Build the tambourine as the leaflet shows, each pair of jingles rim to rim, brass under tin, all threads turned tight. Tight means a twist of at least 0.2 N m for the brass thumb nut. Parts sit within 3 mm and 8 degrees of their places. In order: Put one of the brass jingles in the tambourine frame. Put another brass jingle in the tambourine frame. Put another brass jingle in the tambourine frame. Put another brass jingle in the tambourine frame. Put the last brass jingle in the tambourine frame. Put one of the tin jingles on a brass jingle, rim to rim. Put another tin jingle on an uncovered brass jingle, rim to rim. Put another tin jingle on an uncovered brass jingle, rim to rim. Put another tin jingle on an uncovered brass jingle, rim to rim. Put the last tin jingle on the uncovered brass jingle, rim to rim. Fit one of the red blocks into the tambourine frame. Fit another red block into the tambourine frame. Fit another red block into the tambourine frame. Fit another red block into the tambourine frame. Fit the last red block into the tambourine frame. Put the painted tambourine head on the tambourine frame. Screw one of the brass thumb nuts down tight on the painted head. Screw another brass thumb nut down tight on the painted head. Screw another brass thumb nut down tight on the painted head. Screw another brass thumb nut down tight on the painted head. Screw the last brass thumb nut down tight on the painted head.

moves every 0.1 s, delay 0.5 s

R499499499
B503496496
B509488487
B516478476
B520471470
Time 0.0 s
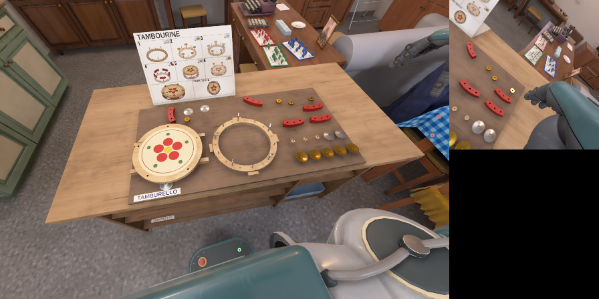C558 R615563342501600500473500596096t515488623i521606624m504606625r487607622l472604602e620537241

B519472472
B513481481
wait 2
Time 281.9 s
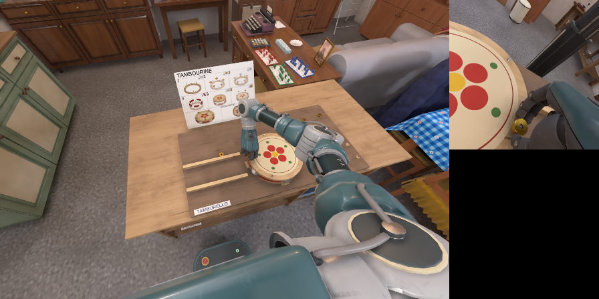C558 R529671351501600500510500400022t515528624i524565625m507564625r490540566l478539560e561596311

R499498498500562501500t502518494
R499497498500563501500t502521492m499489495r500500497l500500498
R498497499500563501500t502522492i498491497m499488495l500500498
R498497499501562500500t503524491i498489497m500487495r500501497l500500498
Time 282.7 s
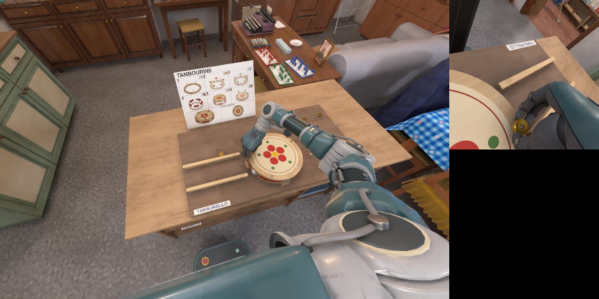C558 R529671351501600500417501444017t515531624i524562624m506563625r490540560l479540554e580599298

R499499499501547500500t502515495i499494498m499492497r499502499e493537457
R499499499501548499500t502514496i499495499e481544457
R500499499501549499500t502513496i499496499
R499499499501552499500i499495498e459547465
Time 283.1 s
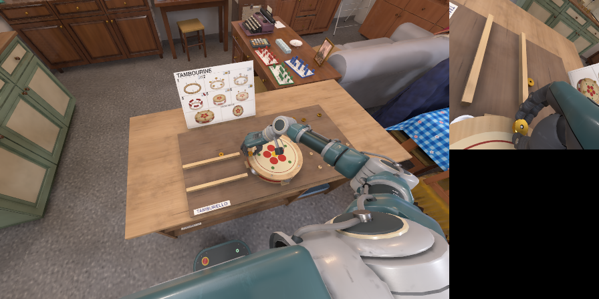C558 R529671352502600499402502521017t514531624i523562625m507563625r491541557l479541552e595597285

R499499500501557498500
R499499499501557498500
R499500499501548498500t502515495i499494498m500490496
R499500499500534498500t502517495i499493498
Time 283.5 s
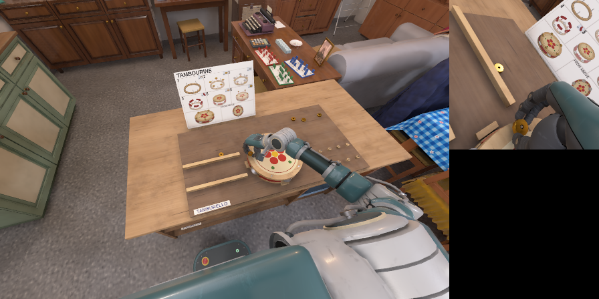C558 R529671352500600499435501576017t514531624i524562625m506564625r490543556l478542551e594609270

R499500499500517498500
R499500499500506499500t502516495
Rt502512497i499496499m499492497
Ri499497499
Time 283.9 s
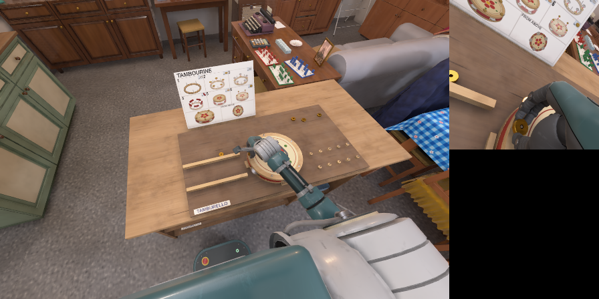C558 R529671352500600500504500600017t514531624i524562625m506564625r490543556l478542551e574627258

Rt503515496i499495499m499491497
R499499499500501499500t504522492i498491497m499488494
R499499499500504500500t504524491m500487494
R499499499500509500500t504524491i498489496m500486494
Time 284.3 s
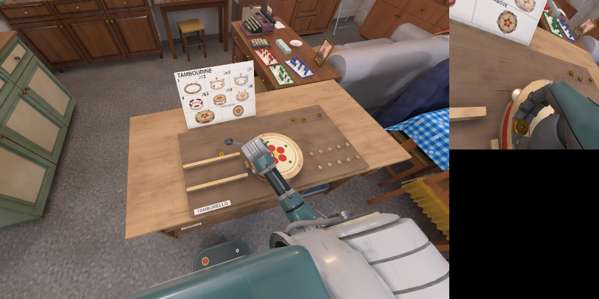C558 R529671352500600500534499594017t514531624i524562625m507564625r490543556l478542551e563632256

R499499499500516500500t503522493i499491497m500487495
R499499499500525500500t503524491i499490496m499486494
R499499499500532500500t503519494i499492498m499489496e468504512
R499499499500536500500e478499522
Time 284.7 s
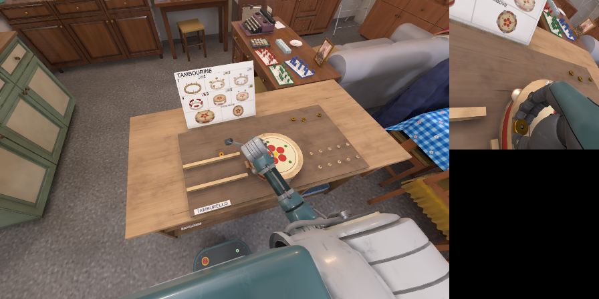C558 R529671352501600500535499594017t514531624i524562625m506563625r490543556l478542551e563632257

R499500499500537499500t504522492i498491497m499487494e484496528
R500500499500532499500t504524491i498490496m499485493
R500500499499525499500t504519494i498493498m499488495
R500499498499515500500t505518494i498494498
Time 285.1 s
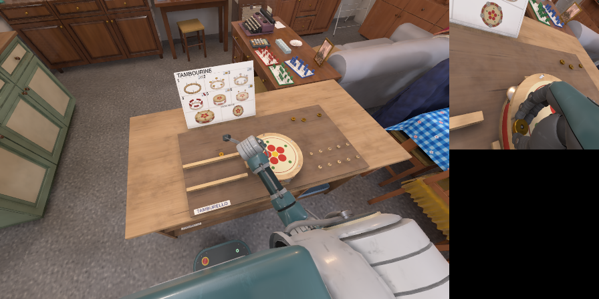C558 R529671352500600500553500585016t514531624i524561624m507563625r490543556l478542551e555634257

Rt506521493i498493498m500487495
R500500498t506523492i498491497m500486494
Rt506524491i498490496
hold
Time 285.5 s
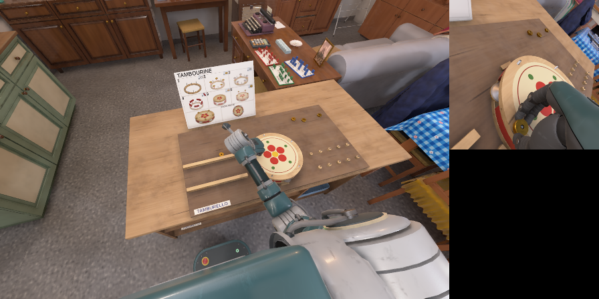C558 R529672352501600501586499551016t513531624i524561624m506564625r490543556l478542551e547633265

R499500499500502500500
R499499499500507500500
R499499498500515500500
R500499499500525500500
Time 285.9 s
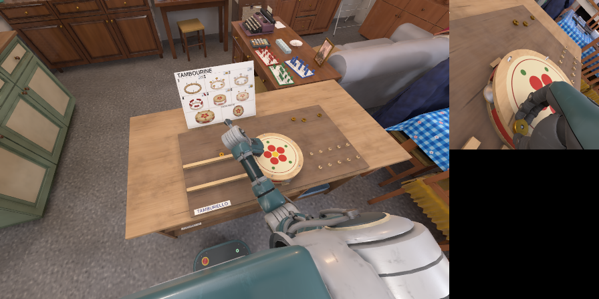C558 R529671352501600500592499539016t513531624i523561625m506564625r490543556l478542551e543633267

R500499498500530500500e475494518
R500499498500527500500
R500500498500518500500
R500499498500509500500t509524491m500485493
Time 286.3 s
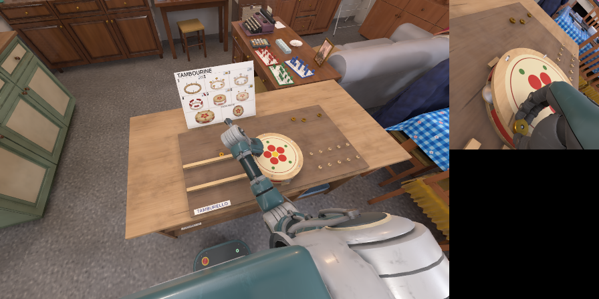C558 R529671352501600500594499533016t513531624i523561624m506564625r490543556l478542551e541633268

hold
hold
R499500498500506500500
R499500498500513500500
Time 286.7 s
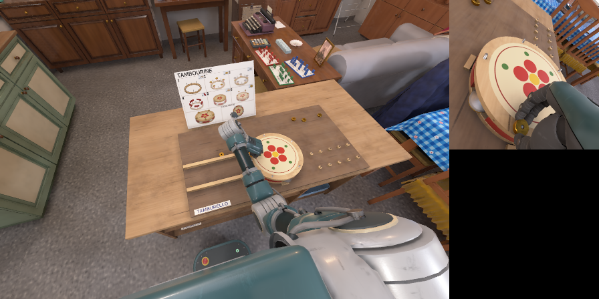C558 R529671351501600500600499498015t511532624i524561624m506564625r490543556l478542551e533631273

R499500498500523500500t511524491i498491497e477491514
R500500498500529500500e463487516
R500499499500528500500e462485516
R500499498500522499500e471486514
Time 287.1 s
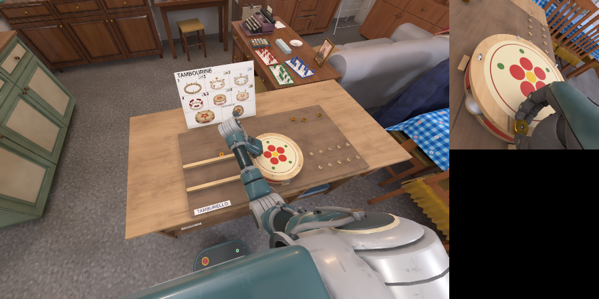C558 R529671351501600500600499493016t511531624i524561624m507563625r490543556l478542551e531631274

R500499498500513499500
Rt512525491
hold
hold
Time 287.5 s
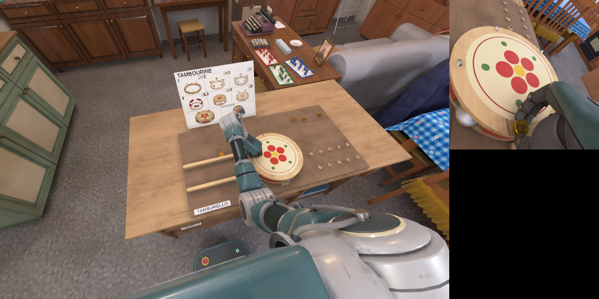C558 R529672351500600500593500462015t511531624i524560624m507563625r490543556l478542551e522628278

Rt507513497i499496499m499492497
Rt499500500i500499500m500499500
Rt500499500i500501500m500501500
Rt501499500i500502500m500501500
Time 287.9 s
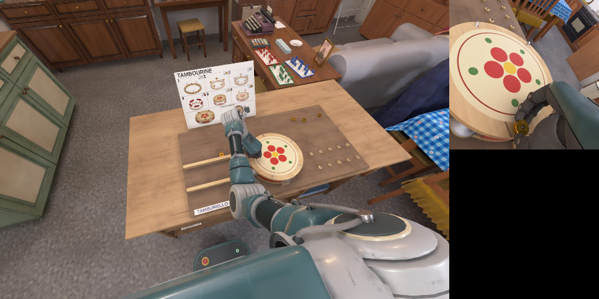C558 R529672351501600499586499449015t511531624i524560624m507564625r490543556l478542551e515624281

Rt502499500i500503500m500502500
R499499499t501498500i500503500m500503500
R499494500t503493500i500508500m500506500r500499504l500499503e493498501
R500488500t503494500i499508501m499504500e487496500
R500483499t503497500i499505501r501497504l501498505e484494500
R500482499r500499505l500499503e485494500
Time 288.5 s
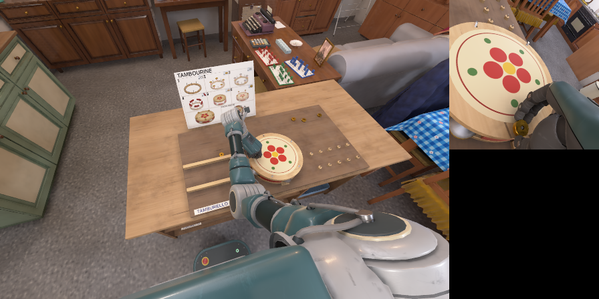C558 R529672351501600499586499449020t510529624i525562624m507565625r490543556l478542551e515624281

R499487499r500499505l500500503e490495501
Rr500501503l500500503
Rr500500502l501500502
Rr500500502
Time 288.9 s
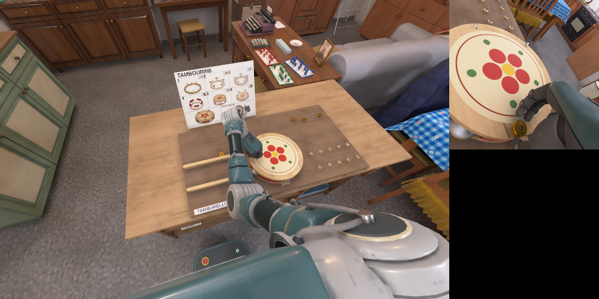C558 R529669351501600499586499449032t513523624i525569625m507570625r490542559l478541553e512624281

Rl501500501
B500498500
B500491500
B500481500
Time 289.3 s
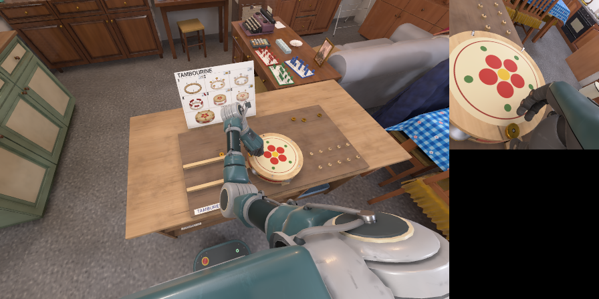C558 R529665351501600499586499449033t514523624i524571625m506571625r490540564l478540557e508622281

B501471500
B501462500
B501455500
R501500499 B501449501
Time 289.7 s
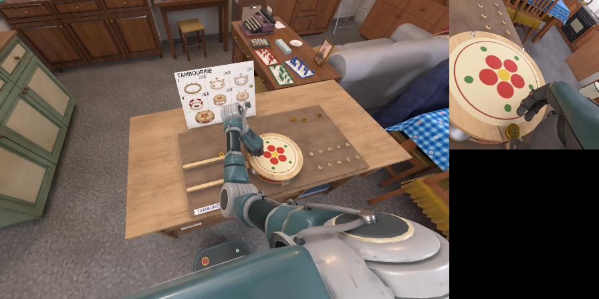C558 R529665351501600499586499449033t514523624i524571625m506571625r490540566l479539559e508622281

B501445501
B501443501
B501442500
B501444500
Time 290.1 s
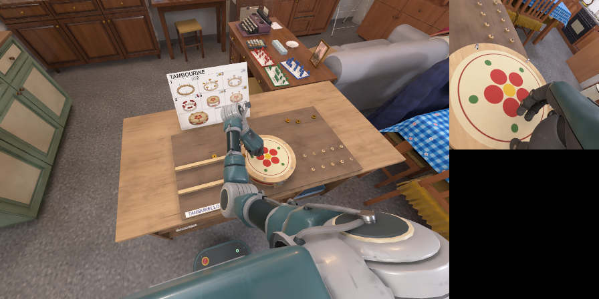C558 R530665351501600499586499449033t514523624i524571625m506571625r490540566l479539559e507622281

B501448500
B501453500
B501460500
B501468501
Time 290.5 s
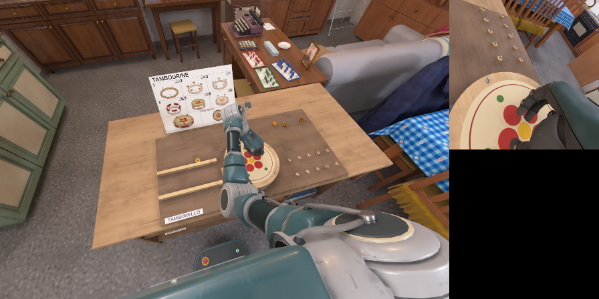C558 R529665351501600499586499449033t514523624i524571625m506571625r490540566l479539559e505622280

B500478501
B500488500
hold
hold
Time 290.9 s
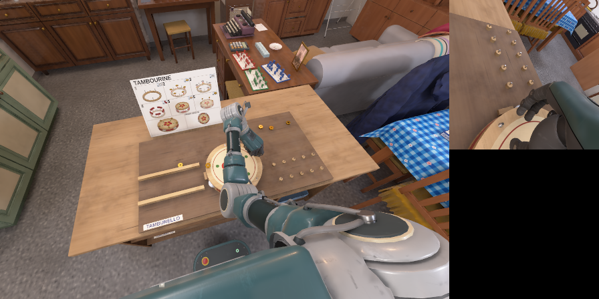C558 R529665351501600499586499449033t514523624i524571625m506571625r490540566l479539559e507622281

hold
hold
hold
hold
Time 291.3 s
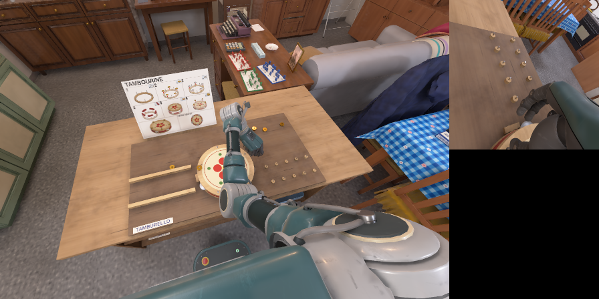C558 R528665351501600499586499449033t514523624i524571625m506571625r490540566l479539559e507622281

hold
hold
R500499504500494500500e508502502
R502499510500486500500e518506502
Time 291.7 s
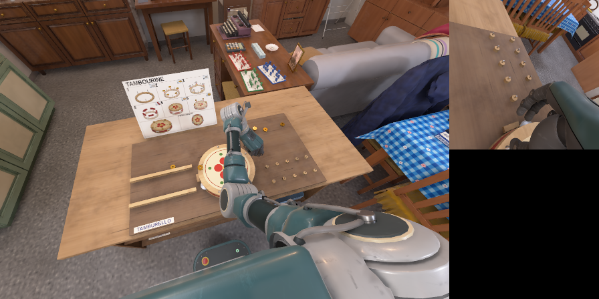C558 R529665351501600499586499449033t514523624i524571625m506571625r490540566l479539559e508622281

R504499517500472500500e536512500
R505499523500460500500e552514499
R506500529500453500500e556510500
R507500534500451501500e548505502
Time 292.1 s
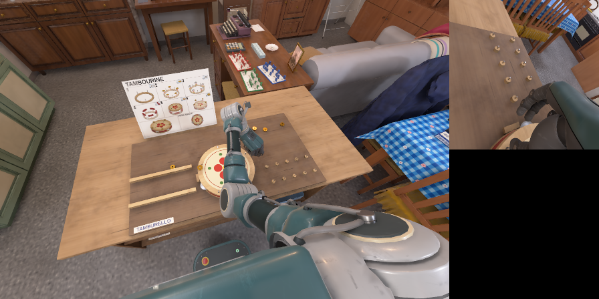C558 R529665351501600499586499449033t514523624i524571625m506571625r490540566l479539559e508622281

R508499539500451501500e541501504
R508498541501451501500e544497507
R509498541501451501500e545494508
R509498540501451501500e543490510
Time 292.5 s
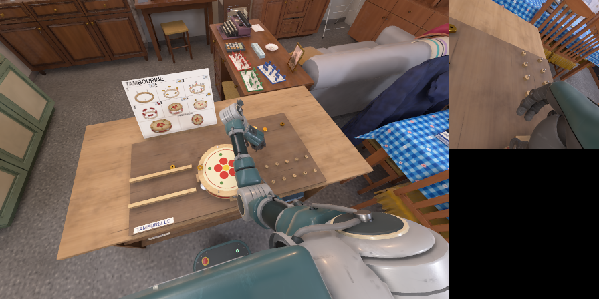C558 R531665359502600499599498488033t514523624i524571625m506571625r490540566l479539559e521626281

R509497541501451501500e539486513
R509498541501451501500e537482517
R508503539501451501500e532478521
R507509535501452501500
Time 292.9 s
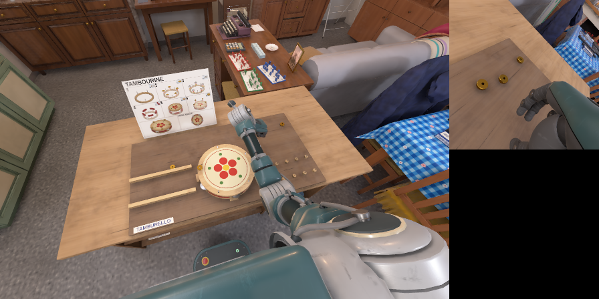C558 R535665377501600499581500559033t514523624i524571625m506571625r490540566l479539559e543626284

R505513524502454501500
R503516513502457502500
R501515504502465501500
R500511502502475501500
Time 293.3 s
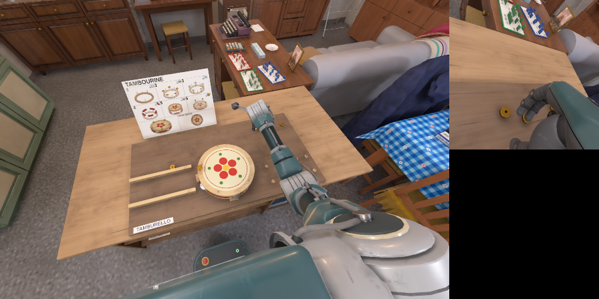C558 R538665391502600498534501594033t514523624i524571625m506571625r490540566l479539559e554622288

R498507500501486501500
R498503499501494501500
hold
R499498498
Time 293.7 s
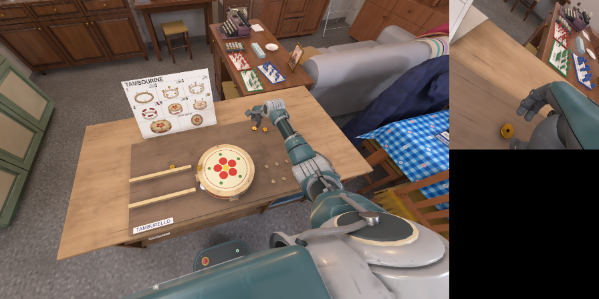C558 R539672400502600499473502596033t514523624i524571625m506571625r490540566l479539559e562613296

hold
R499501498
R499507498
R499513498499500500500
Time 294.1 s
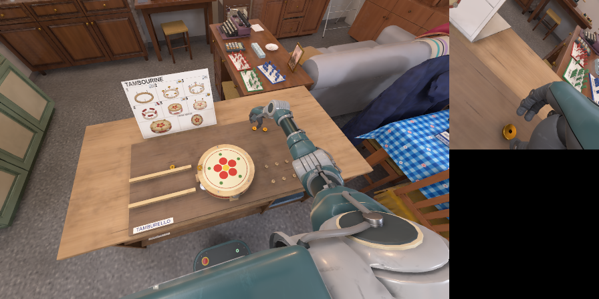C558 R539675400501600500456500590033t514523624i524571625m506571625r490540566l479539559e562610299

R500516499
R500516499
R500514498
R499509498
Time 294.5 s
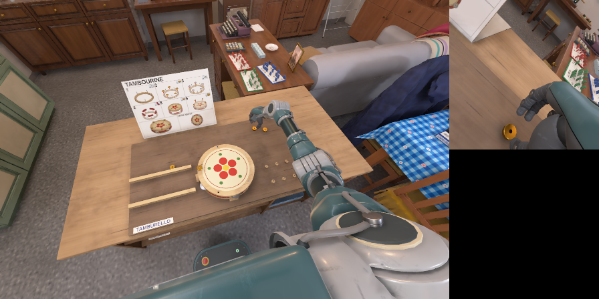C558 R539675400501600500457500590033t514523624i524571625m506571625r490540566l479539559e562610299

hold
hold
hold
hold
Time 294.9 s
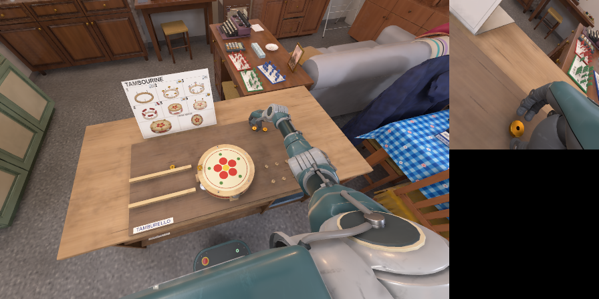C558 R539682400501600499457501590033t514523624i524571625m506571625r490540566l479539559e559610301

hold
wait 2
Rt501504500i500496500m500496500
Rt501505500i500495500m500495500
Ri500494500m500495500
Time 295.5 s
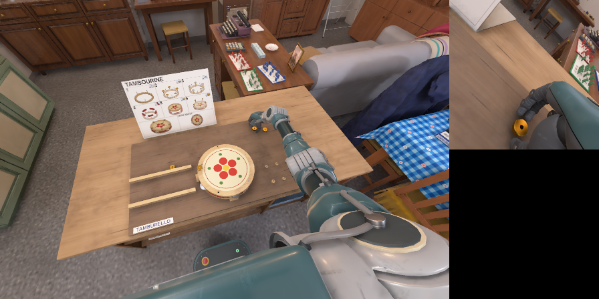C558 R539684400501600499457501590033t514523624i524571625m506571625r490540566l479539559e557610302

Rt500504500i500494500m500494500
Rt500504500
R499498497t500501500i500499500
R499496497t501512497i499493498m500494497r500500498l500500499
R500493498t502524491i498488495m499489494r500500497l500500497
R499490499t503527490i498487495m499488494r500500497
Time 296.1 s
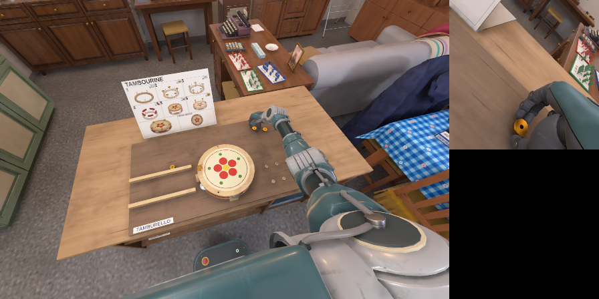C558 R539684400501600499457501590021t515528624i524564626m506564626r490540566l479539559e557610302

R499489498500499500500t502523492m500490496r500500497l501500498
R499484498501494500500t502523492i497486496m500490496r500500497l501501498
R499478498501487500500t502522492i497487496r500500497l501501498
R499472498500474500500t502518494i498489497m500492497r500500497l500500498
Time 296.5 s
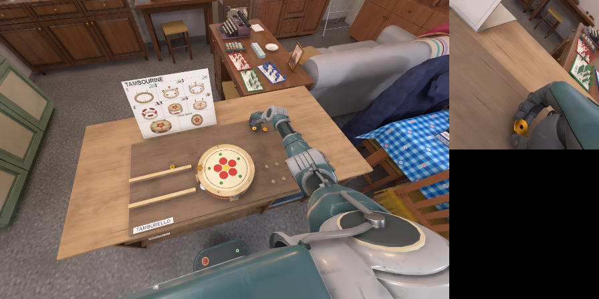C558 R539683400501600499457501590018t515529624i524562626m506562625r490540565l479540558e558610301

R498469495499462500500t502516495i499490497m500493498r500500497l500500498
R495468487500455500500l500500498
R491473476500453500500r500501498l500501498
R488482467500453500500t502514496i498491497m500493497r500501498
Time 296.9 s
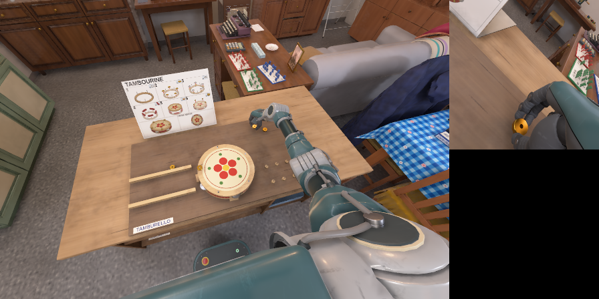C558 R539678400501600500452500588016t515530624i524562625m506562625r490540561l479540555e560610300

R487491462499453501500t501513496m500494497l500501499
R486497460499453501500t501512496i498492497r499501499
R485499460499453500500t501512497
R485499460499453500500t502515496r500502499
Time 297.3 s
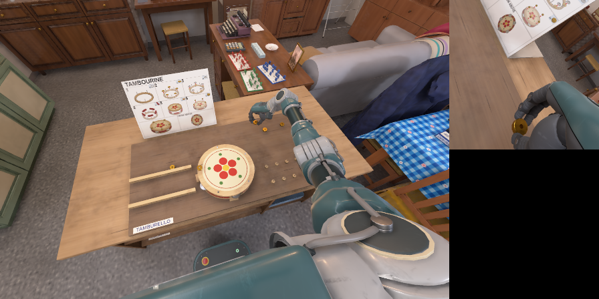C558 R538667397501600500415501553017t515530624i525562626m506562625r490540558l479540552e561603306

R485499459499453500500t502518495i498491498m499493498
R485499459499453500500t502519494i498490497m499493497
R485500459499453500500
R486500461499453500500t501516495m500493497
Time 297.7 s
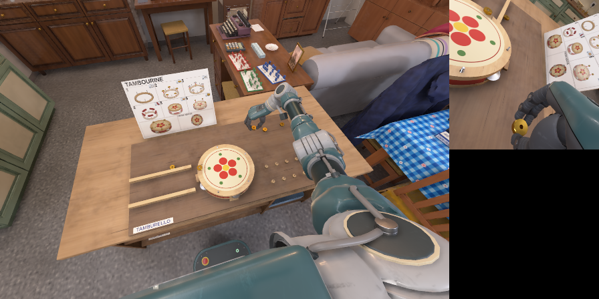C558 R533664383501600501400501492017t515529624i524562625m506561625r490541557l478542551e560600309

R487500464499453499500e498500501
R489500469499453499500e502491506
R492501475499455499500e503484510
R494502483499465500500e500485511
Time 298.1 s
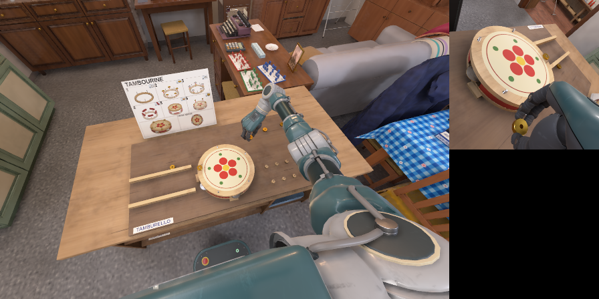C558 R528664366501600501431501428017t515530624i524563626m506561625r490543556l478542551e557601309

R496504489499478500500e498489508
R498503494499490500500t501515496i499491497m500494498e497494505
R499501497500496500500
R499499499500499500500
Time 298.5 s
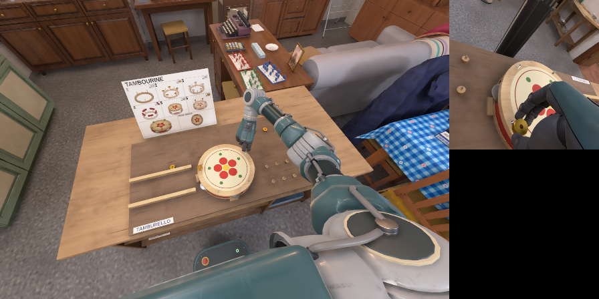C558 R524664356501600501480501402017t515530624i523562626m506561625r490543556l478542551e558601309

Rt501514496
Rm500495498
R499500499t501513496i499492498
R499501499
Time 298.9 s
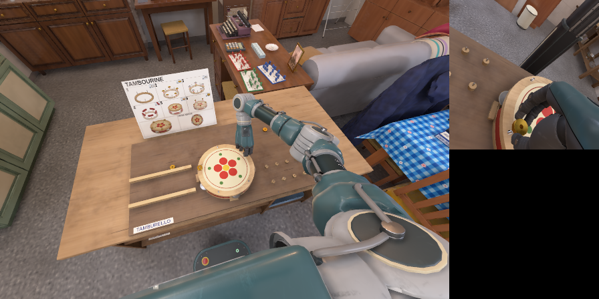C558 R523666352501600500508500400017t515530624i524562626m506562625r490543556l478542551e559597312

R499503500e497496503
R499504499t501510498i498493498m500496499e497495504
R500504499t501508498i498494498m500497499e498496503
R500504498
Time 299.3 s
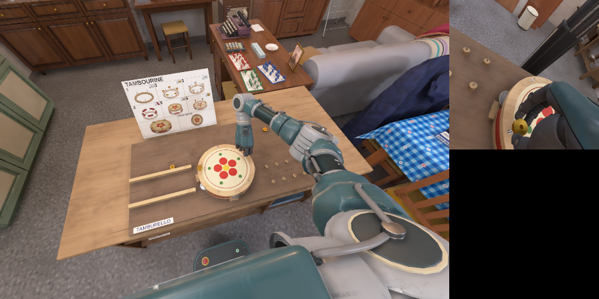C558 R523665352501600500508500400017t515530624i524562625m506562625r490543556l478542551e558597312

R499503499i499495498m500497499
R499505499
R499506498
R500506498t501510497i499494498
